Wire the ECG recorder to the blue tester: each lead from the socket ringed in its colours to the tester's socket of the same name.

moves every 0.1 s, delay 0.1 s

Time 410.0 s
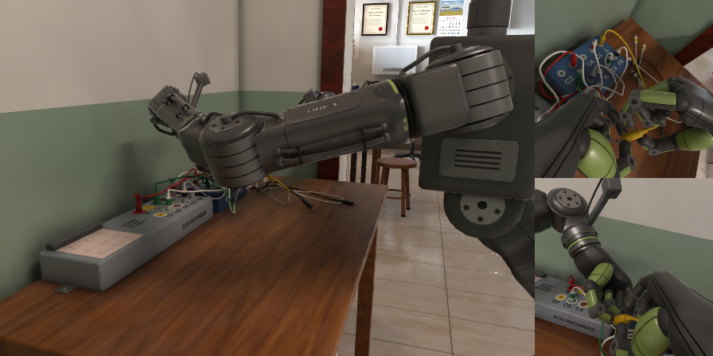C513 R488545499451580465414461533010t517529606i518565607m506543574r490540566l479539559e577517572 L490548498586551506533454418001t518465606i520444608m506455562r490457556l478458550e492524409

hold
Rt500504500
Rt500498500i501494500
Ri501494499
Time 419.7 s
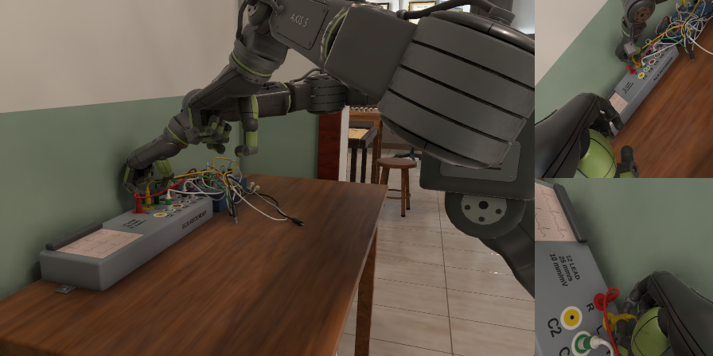C513 R439563479489598515403492477002t518533607i519555610m506546562r490543556l478542551e535509514 L488528415500600501576501435013t518473607i518433608m506456574r490460566l479461560e535500331

R501509501
R502511501
R502513501
R501515501
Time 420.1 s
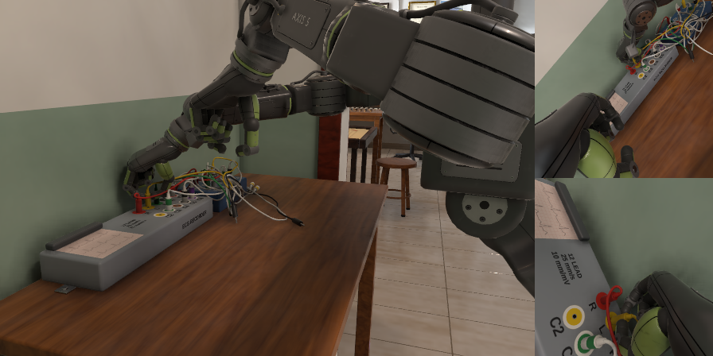C513 R439564479488598515403492477002t518534607i519555610m506546562r490543556l478542551e535510513 L488528414500600501576501435013t518473607i518433608m506456574r490460566l479461560e535500330

R501513501
R502516501
R502518501
hold
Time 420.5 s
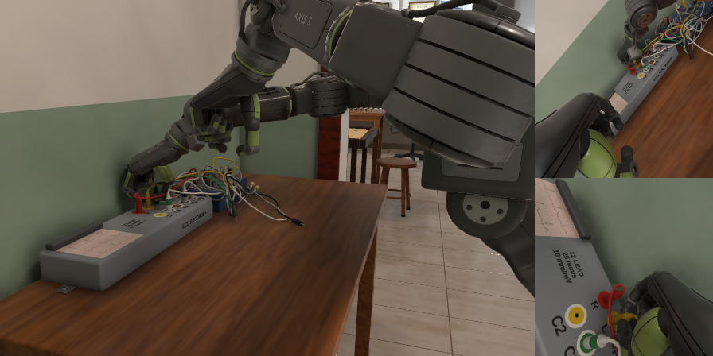C513 R439565479487598515403491477002t517534606i518556609m506546562r490543556l478542551e535511513 L489528414499600501576501435013t518473607i518433608m506456574r490460566l479461560e535500330

hold
hold
hold
R500500501t503520489i505479485m500499501
R501500501t502512495i503487492m500499504r500499502l500499501
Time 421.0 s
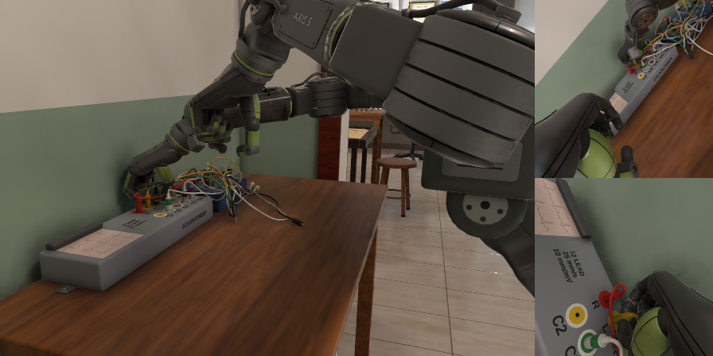C513 R439566479487598515403491477002t517534606i518556609m507546561r490543556l478542551e535512513 L489528414500600501576501435013t518473607i518433608m506456574r490460566l479461560e535500330

Rt499494501i499508499m500499506r500499504l501499503
Rt497484503i497520501m500499508r500497507l501498507
Rt498481503i497526501r500498508l500499505
R502500500m500500508r500499505
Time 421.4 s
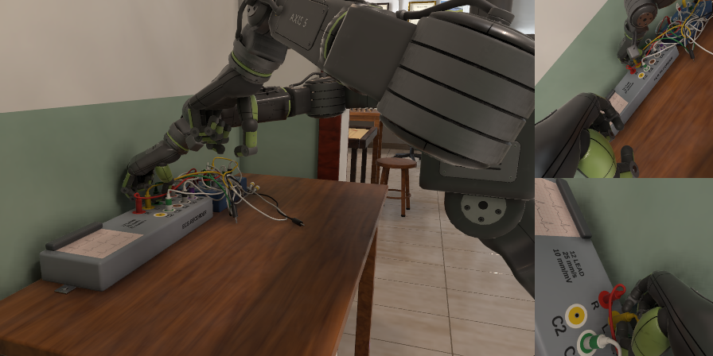C513 R439566479489598515403492477010t516528608i518563609m507544567r490541560l479540554e535511513 L488528414500600501576501436013t518473607i518433608m506456574r490460566l479461560e535500330

Rt500489499i499508500m499500509r500500502l500500502
R502498499t500492499r500500501
R502497499m500500505
R502496499l501500501
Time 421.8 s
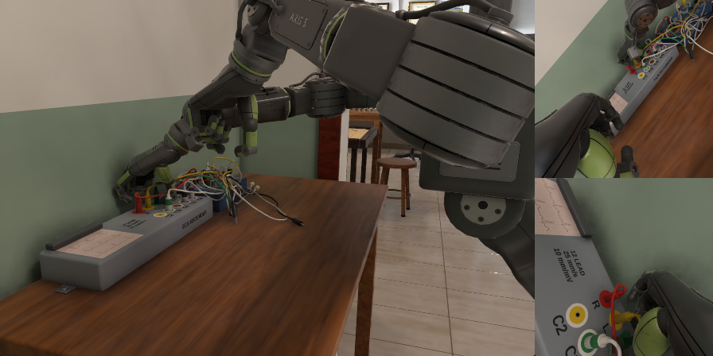C513 R439566479489598515403493477036t515511609i515581610m506544576r490540565l478539558e535511513 L488528415500600501576501435013t518473607i518433608m506456574r490460566l479461560e535500330

R502495499t500499500
R502494498t500501500
R503492496t500502500m500500499
R504489495m500500497
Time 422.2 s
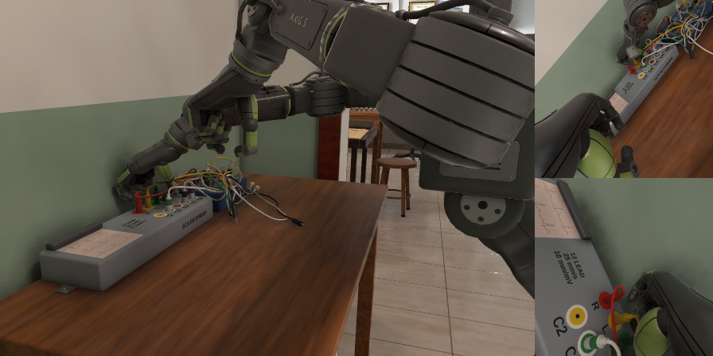C513 R439565479489598515403493477038t515509609i515581610m506544579r490540566l479539559e535511514 L488528415500600501576501435013t518473607i518433608m506456574r490460566l479461560e535500330

R504487495t501502500m500499497
R504485495t501502501m500500497
R505482494m500500498
R506479494
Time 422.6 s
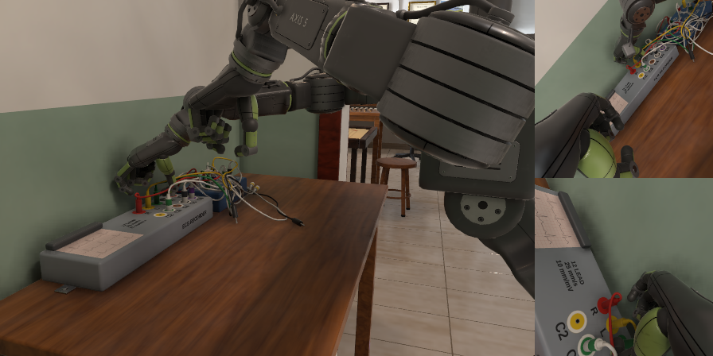C513 R440560476489598515403492477034t515513609i515581610m506543576r490540566l479539559e535508514 L488528415500600501576501435013t518473607i518433608m506456574r490460566l479461560e535500330

R506479493
R506479493
R507479493
R507479494t501499500
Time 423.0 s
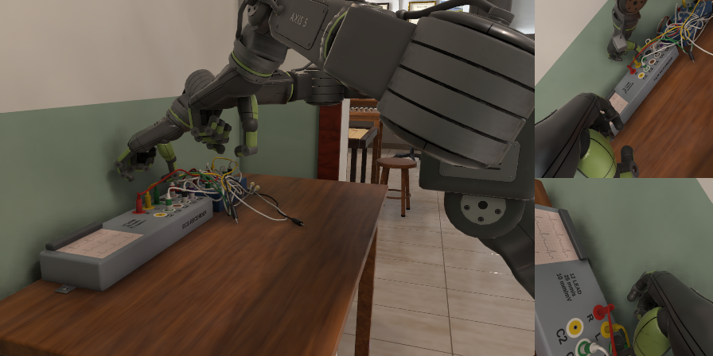C513 R442552473489598515403492477033t515514610i515581610m506544574r490540566l479539559e535504515 L488528414500600501576501435013t518473607i518433608m506456574r490460566l479461560e535500330

R506480494e500486497
R506482494t501497499
R505486495
R505490497t501495499
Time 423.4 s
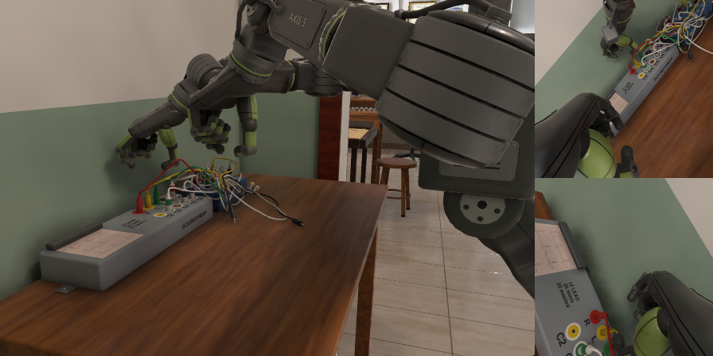C513 R443545471488598515403492477031t515517609i515581610m506544574r490540566l479539559e535499515 L488528415500600501576501435013t518473607i518433608m506456574r490460566l479461560e535500330

Rt501494500
hold
Rt499500501
R500500501
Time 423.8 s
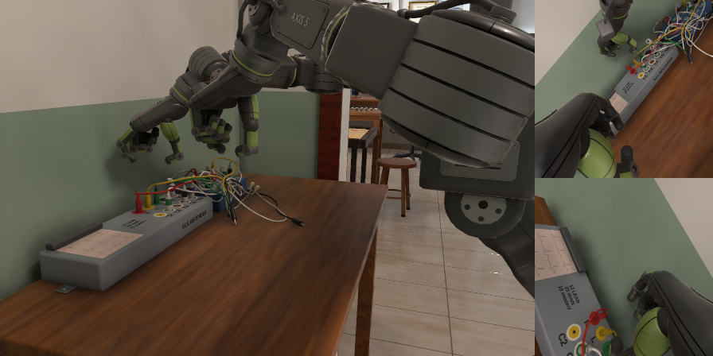C513 R444542470489598515403492477036t516511609i515581610m506544574r490540566l479539559e535498515 L488528414500600501576501436013t518473607i518433608m506456574r490460566l479461560e535500330

Rt499502500
R502499501t501506497i501494497
R507497505499501501500t502512497i502488498
R513496512497502502500t502512498i502489498 L502499502500499500500
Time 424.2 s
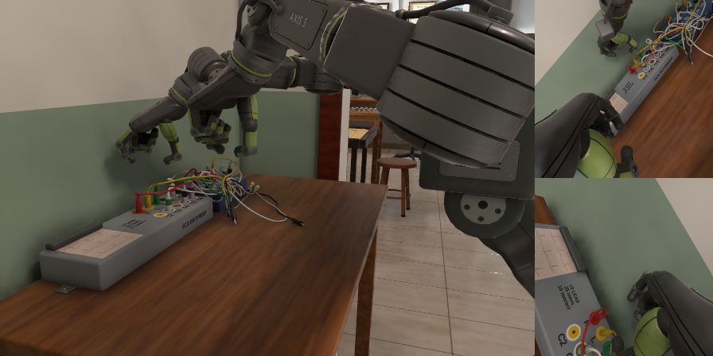C513 R444543470489598515403493477032t516514609i515579610m506544574r490540566l479539559e535498515 L488528415500600501576501435013t518473607i518433608m506456574r490460566l479461560e535500330

R523493523493503504500i501494499 L501501508500497500500
R533491531490505505500t500500499i501496500 L500504517500495500500
R541489540488506506500i500497500 L498510531500490500500
R547489544486507506500t500498500i500498500e540504569 L497515544500486499500
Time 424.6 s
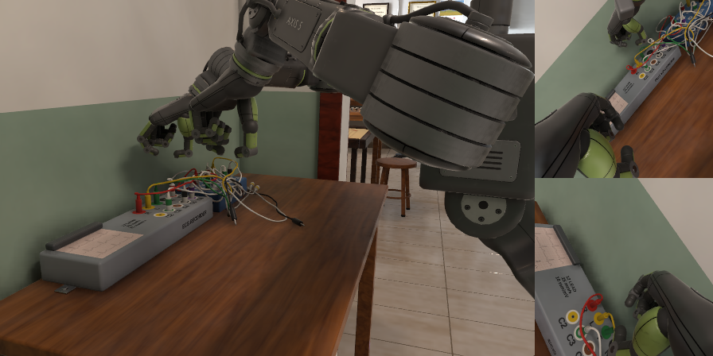C513 R453540478484598507403485483016t517525607i517569607m506544574r490540566l479539559e540498533 L488529418500600501579501439013t518473607i518433608m506456574r490460566l479461560e531501333

R549489547486507506500t500503500 L498518554500482499500
R549489546486507506500 L501519558501480500500
R550489546485507506500t500503499i501496499m500500499 L512519557501478501500
R550488545485507506500t500502500i499500500m500499500e564511545 L525518553501477500500e455508580
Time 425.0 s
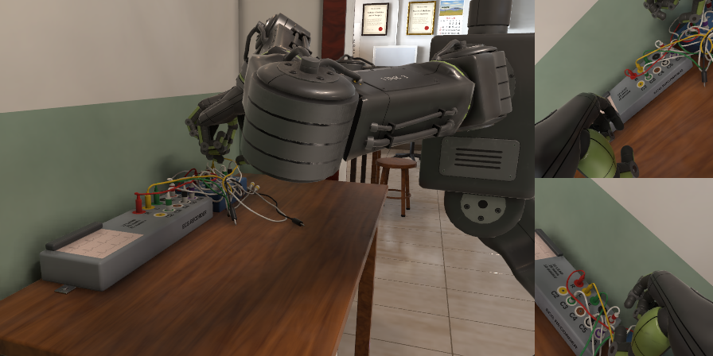C513 R472536497474596489404473497014t517526606i517567608m506544574r490540566l479539559e560502561 L487537439502600502592500460013t518473607i518433608m506456574r490460566l479461560e506509354

R550488546486507506500t500503499i500497499m500500499e570508538 L538516549501477500500e464491584
R550488546486506506500t500500501i499502501m500500501e575507531 L546516546501477501500e474479591
R550488546486506506500e582505524 L547518546501477501500e485472597
R549490544486507506500e583502514 L544522546501477501500e499471596
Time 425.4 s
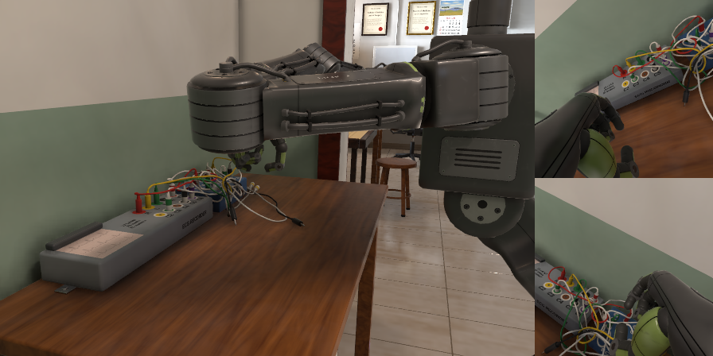C513 R492531516463589473407465514010t517528606i518565607m506543574r490540566l479539559e590506578 L501545461500600505600500493013t518473607i518433608m506456574r490460566l479461560e490507390

R544491539487506506500 L539525547502477501500e512480592
R536492533489505505500 L535529546502477500500e522487584
R525494523492504503500 L528531540502480500500e523498565
R516495513495502502500 L521531531502485500500e521519547
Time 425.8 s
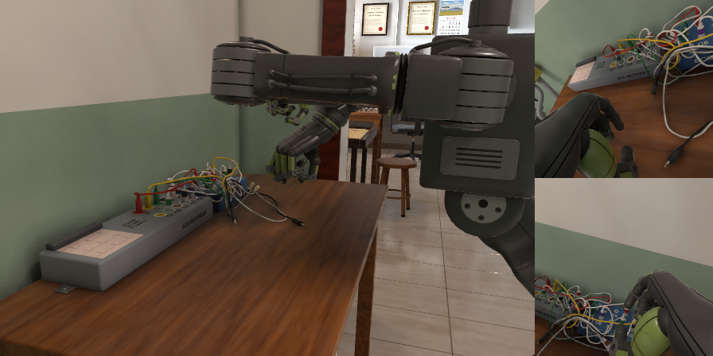C513 R511527533452579461413461529013t517527607i517567608m506543575r490540566l479539559e622506581 L518556481497600506596501527013t518473607i518433608m506456574r490460566l479461560e493498430

R507498504 L514530519502491499500e513535525
L508526509502495500500e508532512
L503519503501498500500e505523505
L501512500
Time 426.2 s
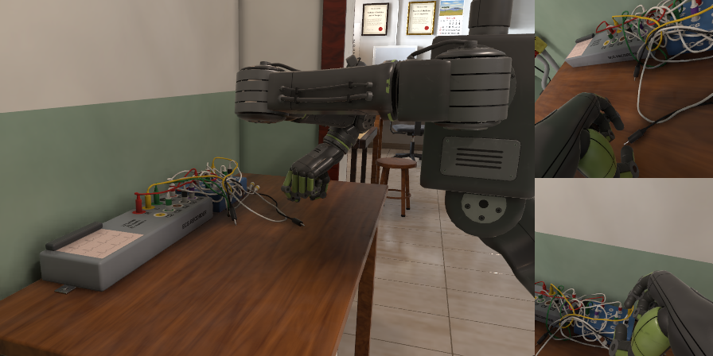C513 R515525537450576458414461533013t517527607i517567608m506543575r490540566l479539559e629505580 L524569491496600507591500542013t518473607i518433608m506456574r490460566l479461560e500508443

L501505499
R501498499
R501498499
hold
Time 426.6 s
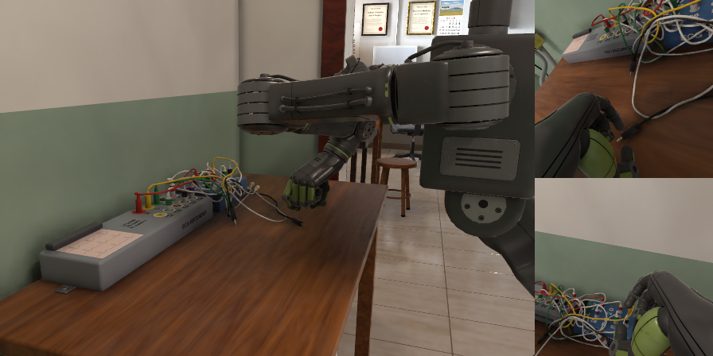C513 R515526537450576458414461533013t517527607i517567608m506543575r490540566l479539559e630505580 L524573491497600507591500543013t518473607i518433608m506456574r490460566l479461560e500512443

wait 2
R500499497
R499499497 L500499498
hold
R500499498
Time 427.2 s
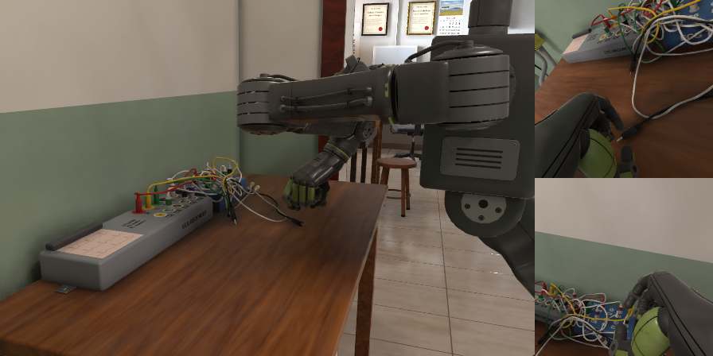C513 R515526537450576458414461533013t517527607i517567608m506543575r490540566l479539559e629505580 L524573491497600507591500542013t518473607i518433608m506456574r490460566l479461560e500512443

hold
hold
L499501496500499500500
L497504493500497500500
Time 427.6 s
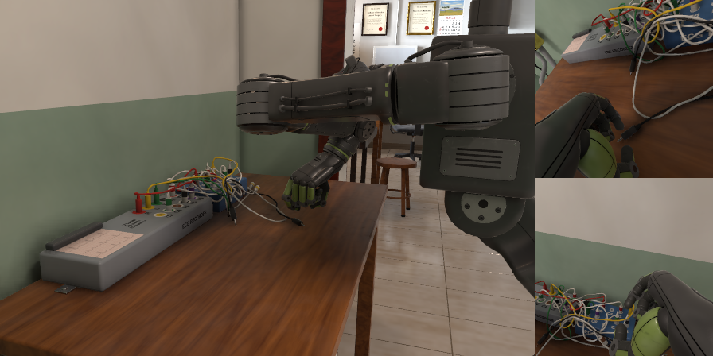C513 R514526537450576458414461533013t517527607i517567608m506543575r490540566l479539559e629505580 L524573491497600507591500542013t518473607i518433608m506456574r490460566l479461560e500512443

L494508491501495500500
L493510489501494501500e497500495
L495512491500495501500e498497498
L497511494500496500500e500499500
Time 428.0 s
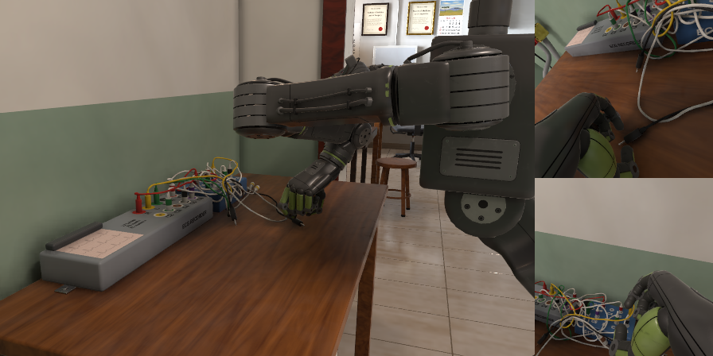C513 R514526537450576458414461533013t517527607i517567608m506543575r490540566l479539559e629505580 L521577487495600508587500549013t518473607i518433608m506456574r490460566l479461560e499513441

L499509497e500501500
L499506498e501502501
L500502499e501502501
Le501501501
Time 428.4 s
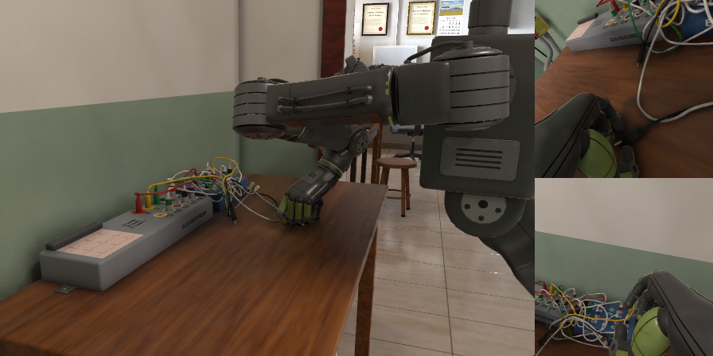C513 R514526537450576458414461533013t517527607i517567608m506543575r490540566l479539559e629505580 L521580487496600507586500551013t518473607i518433608m506456574r490460566l479461560e499513441

hold
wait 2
L501500499
L501501499
hold
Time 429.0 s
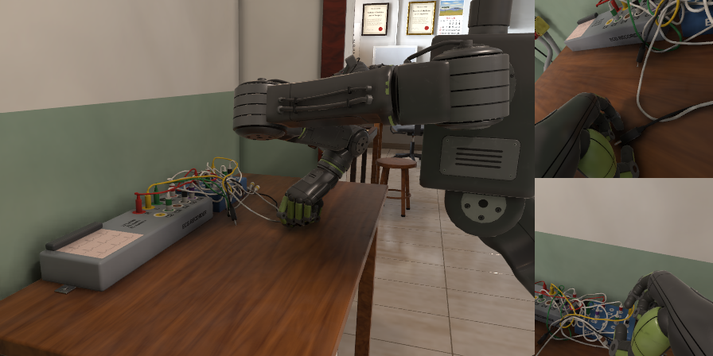C513 R514526537450576458414461533013t517527607i517567608m506543575r490540566l479539559e629505580 L521581487496600507586500551013t518473607i518433608m506456574r490460566l479461560e499513441

L500500498
L500501498
Lt500495500i500505500
hold
Li500505500
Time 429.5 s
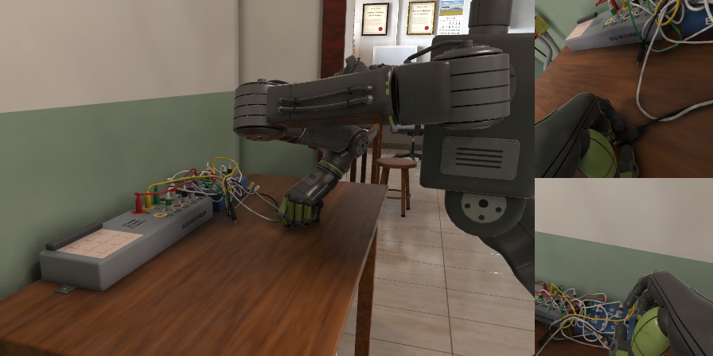C513 R515526537450576458414461533013t517527607i517567608m506543575r490540566l479539559e629505580 L521581487495600508586500551010t518471606i518436608m506456574r490460566l479461560e499514441

Li500505500
Li500505500
Lt500498500i501505500
Lt500497500i501505500
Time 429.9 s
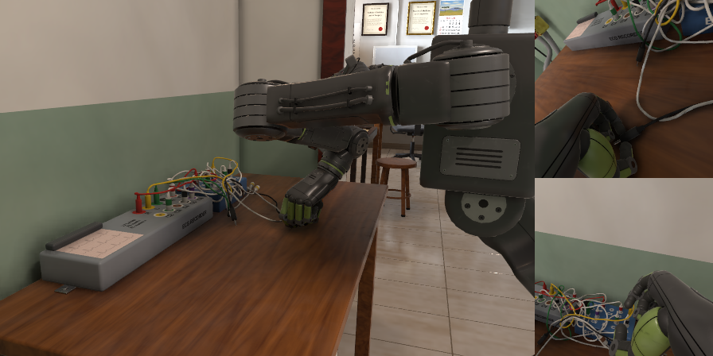C513 R514526537450576458414461533013t517527607i517567608m506543575r490540566l479539559e629505580 L521581487495600508586500551004t518468606i518442608m506456574r490460566l479461560e499514441

Lt500501500i500501500
Lt500497498i500503498m500500499r500500499l500500499
Lt501494496i501506496m500500497r500500497l501500497
Lt501491496i501508496
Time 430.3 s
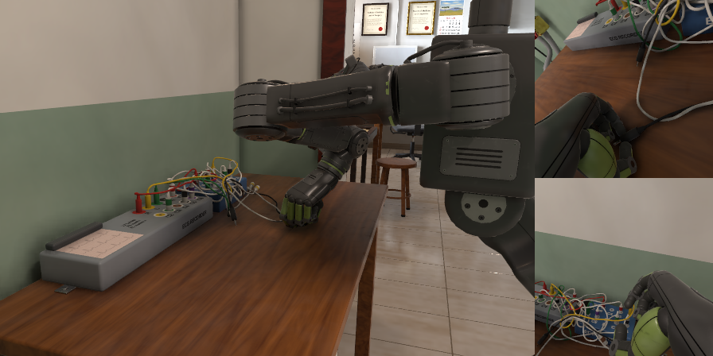C513 R514526537450576458414461533013t517527607i517567608m506543575r490540566l479539559e629505580 L521581487495600508586500551002t517467606i519443607m506456573r490460565l478461559e499514441

Lm500500497r500500497l501499497
Lt501492497i502509496m500500497r500500497l501499497
Lm500500497
Lm500500497r500500497l500500498
L501501500m500500497l500500498
